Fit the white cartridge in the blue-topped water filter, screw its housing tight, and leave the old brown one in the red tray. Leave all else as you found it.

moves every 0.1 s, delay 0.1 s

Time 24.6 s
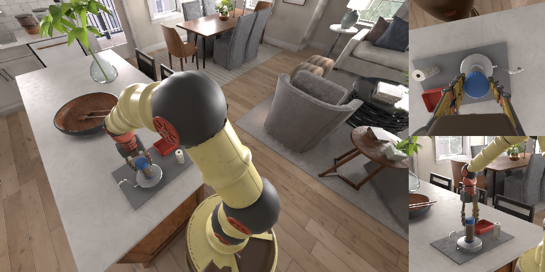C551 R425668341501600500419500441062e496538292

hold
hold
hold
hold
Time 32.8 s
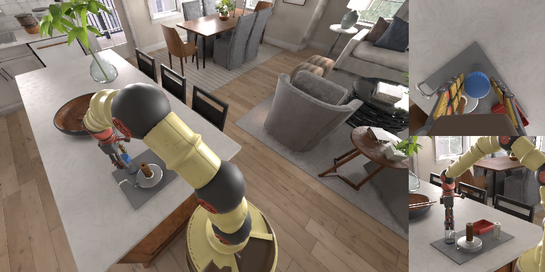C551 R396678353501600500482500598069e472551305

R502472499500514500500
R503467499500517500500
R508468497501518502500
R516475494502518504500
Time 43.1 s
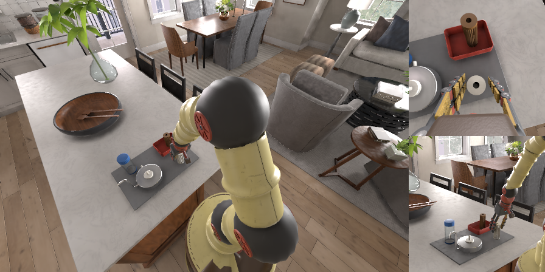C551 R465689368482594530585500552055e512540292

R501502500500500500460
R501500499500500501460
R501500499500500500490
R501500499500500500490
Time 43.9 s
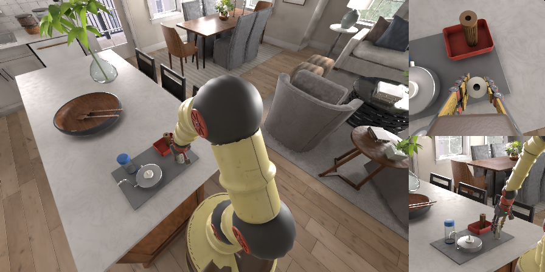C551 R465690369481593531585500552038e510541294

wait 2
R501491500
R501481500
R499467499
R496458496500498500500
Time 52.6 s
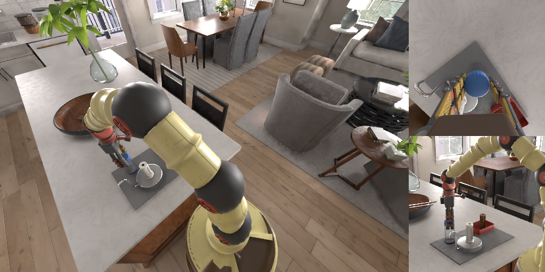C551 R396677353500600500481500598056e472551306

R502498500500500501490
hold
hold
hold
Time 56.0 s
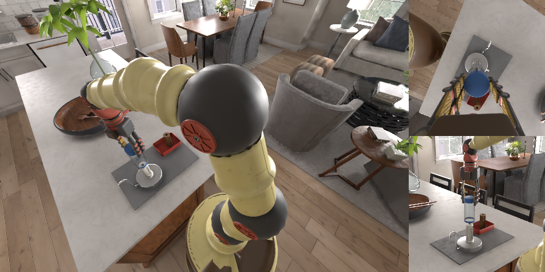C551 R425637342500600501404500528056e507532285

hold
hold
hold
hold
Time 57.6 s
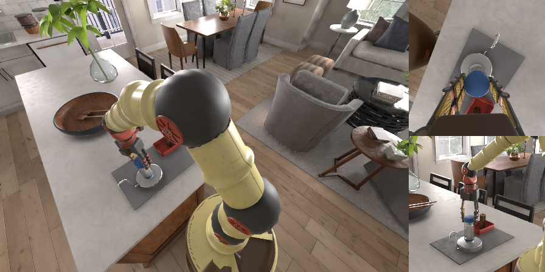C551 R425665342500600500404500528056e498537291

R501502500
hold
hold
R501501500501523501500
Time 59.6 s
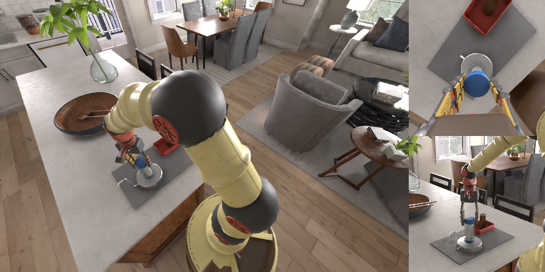C551 R425667342501600500600499493056e496538294

R502501503501555501500
R503501503501555501500
R503501503501555501500
R503500503501555501500
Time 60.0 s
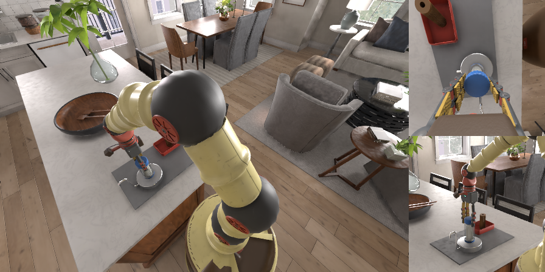C551 R425667342501600500554499416056e496538294

R504499502501553501511
R504499502501539501500
R504499502501523500500
R504499501501510500500
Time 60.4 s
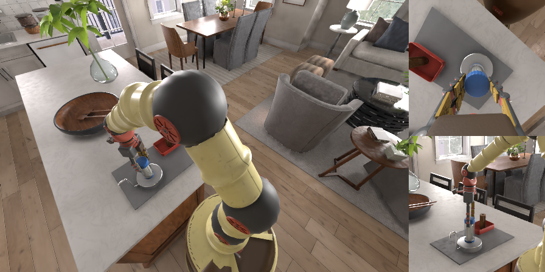C551 R425667342500600500484500401056e497538293

R504499501501503500500
R503498501
hold
hold
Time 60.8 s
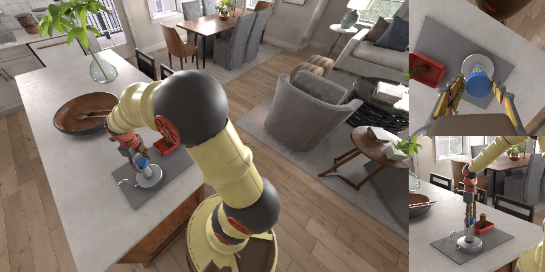C551 R426667342500600500475500403067e497538292

hold
hold
hold
R501499499500477500500
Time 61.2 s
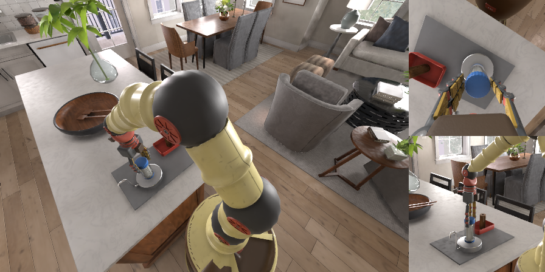C551 R425667342500600501475501403067e497538292

R501499499500454500500
R501498499500446500500
R501498499500445500500
R501498500500445500500
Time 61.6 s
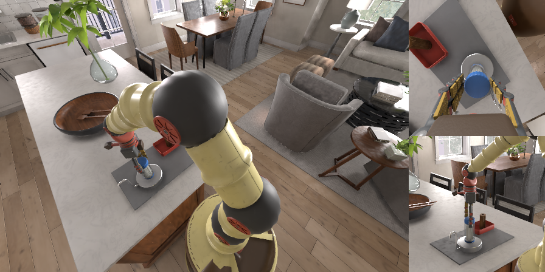C551 R425667342500600500529500404067e497538292

R502499500501445500500
R502499500501445500500
R502498500500445499500
R501498500500446499500
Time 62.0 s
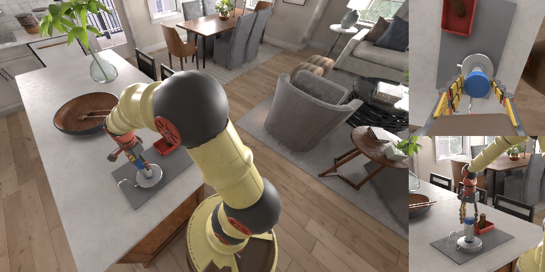C551 R425667341500600501591500458067e497538292

R501499500500446500500
R502499500500445500500
R502498500500445500500
R502498500500446500500
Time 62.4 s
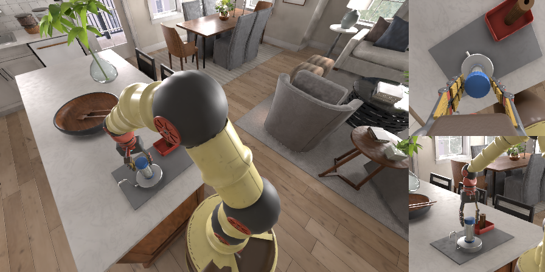C551 R425667341500600500592500539067e497538292

R501498500501446500500
R501499500501445500500
R502499500500445499500
R502499500500446499500
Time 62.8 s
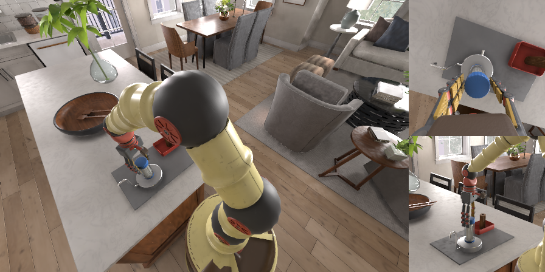C551 R425667341500600501533499594067e497538292

R501498501500446500500
R502498500500445500500
R502498500501445500500
R501499500501445500500
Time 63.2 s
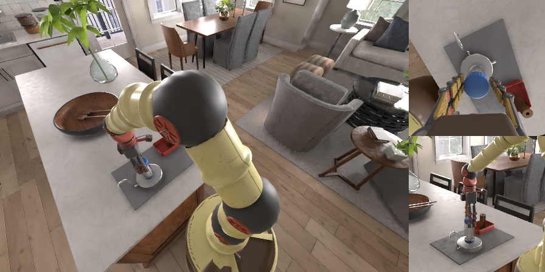C551 R425667341500600500452500588067e497538292

R501499500500445500500
R501499500500446500500
R502498500500446500500
R502498500500445500500
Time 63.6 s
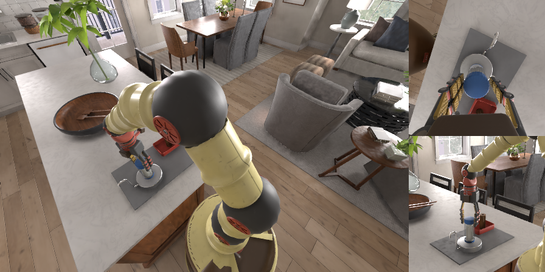C551 R425667342500600500403500523067e496538292

R502498500500448500478
R502499500501461500500
R501499500501475500500
R501498499500488500500
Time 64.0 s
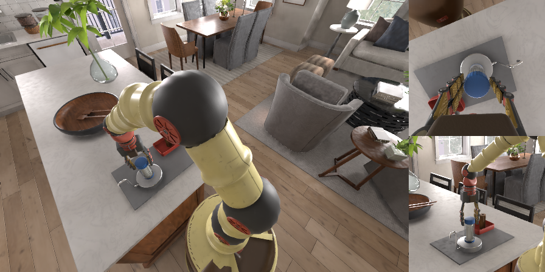C551 R425667342500600501412501452067e497538292

R502498500
hold
R501499500500500500460
R501499500500500500490
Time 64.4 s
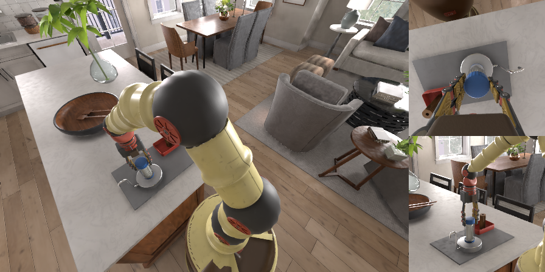C551 R425667341500600501418501443057e497538292

R501499500500500500490
R501499500500500500490
R501499500500504500500
R501499500500523501500
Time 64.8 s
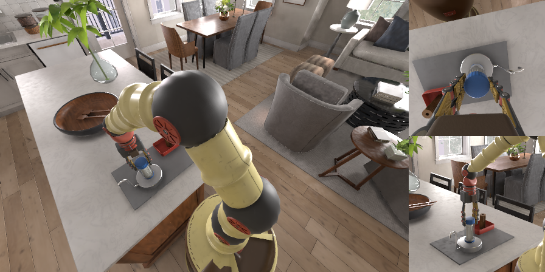C551 R425667341500600501418501442056e496538292

R501499500500544501500
R501499500500553501500
R501499500500554501500
R501499500500555501500
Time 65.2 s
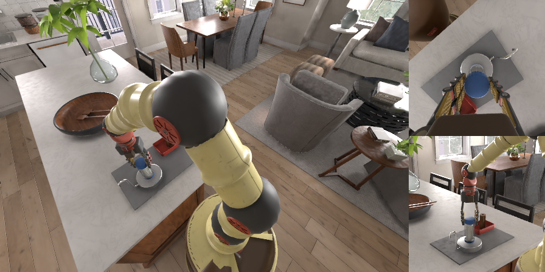C551 R425667341501600501400501494056e496538292

R501499500500555501500
R501499500500555502500
R501499500500555502500
R501499500500554502500
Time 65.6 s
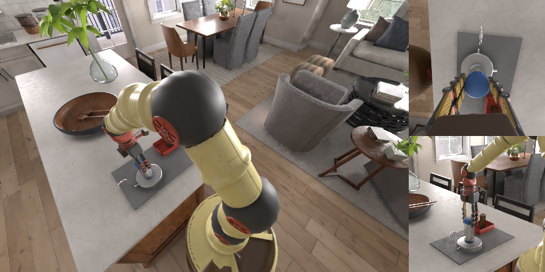C551 R425667341501600500429501570056e496538292

R501499500500554502500
R501499500501555502500
R501499500501555501500
R501499500501555501500
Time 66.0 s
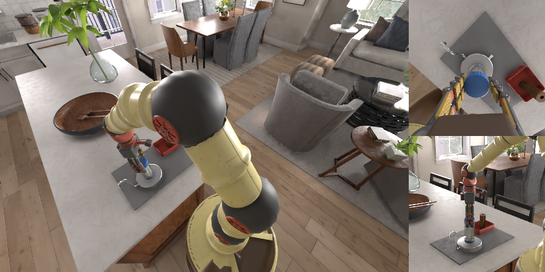C551 R425667341501600500504500600056e496538292

R501499500501555501500
R501499500501555501500
R501499500501555501500
R501499500501555501500
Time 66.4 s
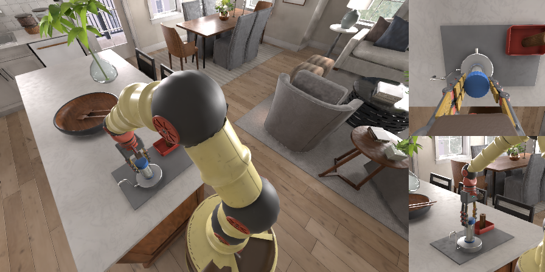C551 R425667341501600500577500564056e496538292

R501499500501555501500
R501499500500555501500
R501499500500554501500
R501499500500554501500
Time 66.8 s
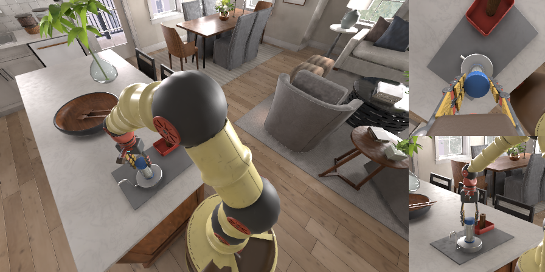C551 R425667341501600500599500486056e496538292

R501499500500555501500
R501499500500555501500
R501499500500555501500
R501499500500555501500
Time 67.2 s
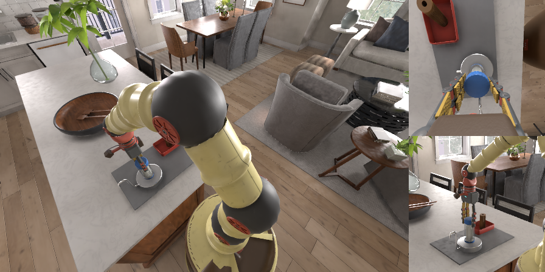C551 R425668341501600500556500417056e496538292

R501499500500552501511
R501499500500539501500
R501499500501525501500
R501499500501512501500
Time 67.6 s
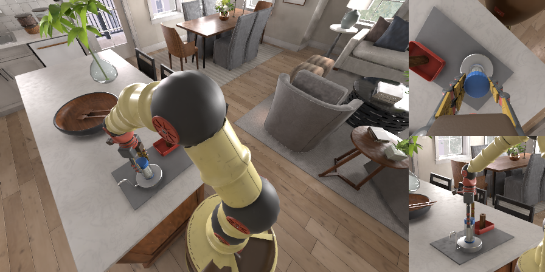C551 R425668341501600500486500401056e496538292

hold
R502498500500500501500
hold
R502498500500500500500
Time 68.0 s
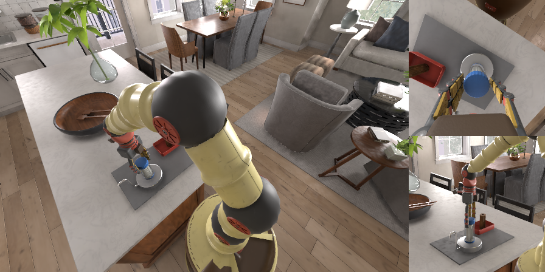C551 R425668341500600500475500403067e496538292

R502499500
hold
hold
hold
R502498500500477500500
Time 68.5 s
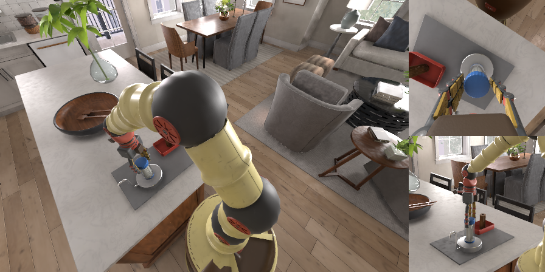C551 R425668341500600500475501403067e496538292

R502498500500454500500
R501498500500446500500
R501499500500445500500
R501499500500445500500
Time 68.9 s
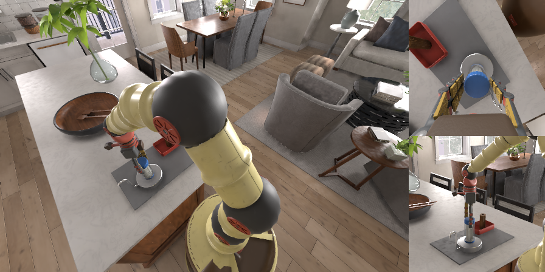C551 R425668341500600500529500404067e496538292

R502498500501445500500
R502498500501445500500
R502498500500445500500
R502499500500446499500
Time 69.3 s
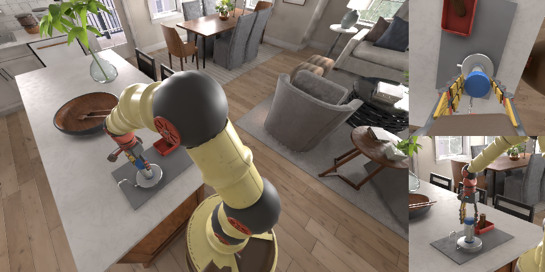C551 R425668341500600501591500458067e497538292

R501499501500446499500
R501499500500445500500
R502498500500445500500
R502498500501446500500
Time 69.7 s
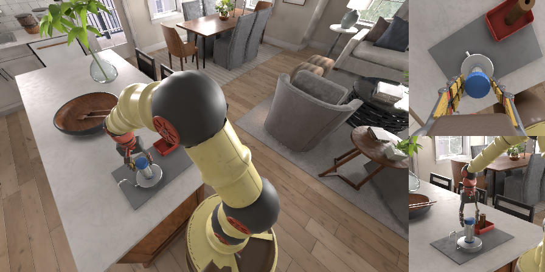C551 R425668341500600500592500539067e496538292

R502498500501446500500
R502499500500445499500
R501499500500445499500
R501499500500445500500
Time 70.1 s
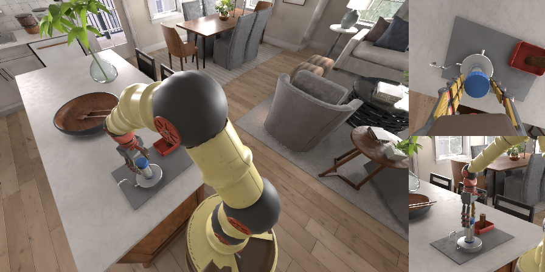C551 R425668341500600501532499595067e496538292

R502498500500446500500
R502498500500446500500
R501498500500445500500
R501499500501445500500
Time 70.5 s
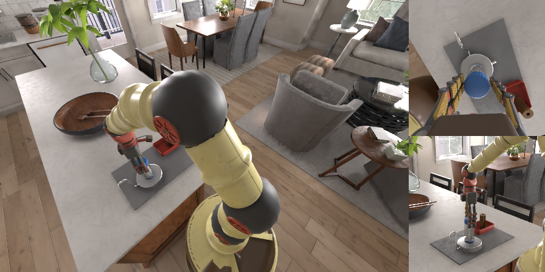C551 R425668341500600500452500588067e496538292

R501499500501446500500
R502498500500446500500
R502498500500445500500
R502498500500445500500
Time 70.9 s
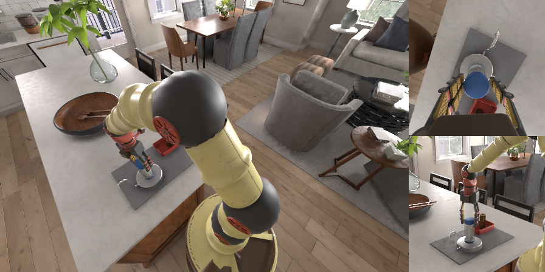C551 R425668341500600500403500523067e496538292

R502499500500448500478
R501498500500460500500
R501498500500475500500
R502498500500488500500
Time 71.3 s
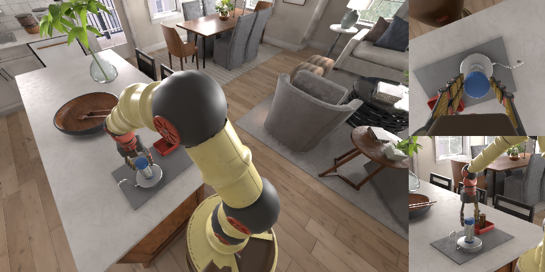C551 R425668341500600500413500451067e496538292

R502499500
hold
R501499500500500500460
R501499500500500500490
